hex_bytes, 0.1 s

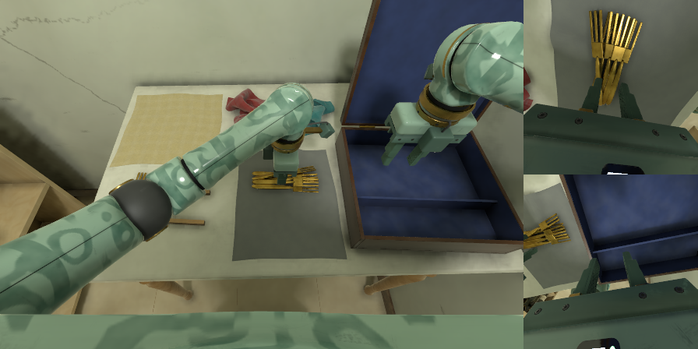R 268 397 285, 0 100 0, 100 0 -1, 40. L 47 513 324, 0 100 1, 0 1 -100, 29. Base. Head 0 58. Camera 566, 0 85 53, 100 0 0

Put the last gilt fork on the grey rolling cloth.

800800800800800800A257C980D7FC800803741BC7800800800800800
